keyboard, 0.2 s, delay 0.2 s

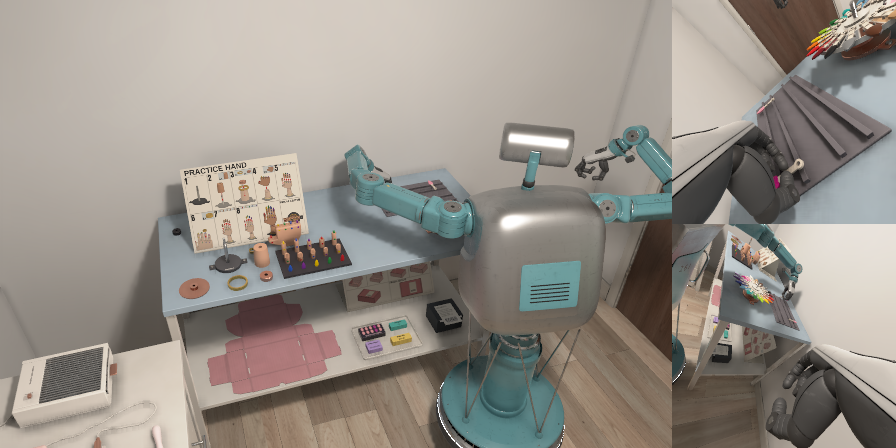R 906 1055 1734, 0 100 0, -89 0 46, 8, tips 18 31 106, 18 64 108, 7 43 74. L 158 1201 1883, 0 100 0, -93 0 -37, 0, tips 17 -34 106, 19 -54 108, 7 -44 72. Base. Camera 1221, -1 58 81, 100 2 0

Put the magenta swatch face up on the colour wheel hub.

R> x1 L> d17 r28 w3 q13
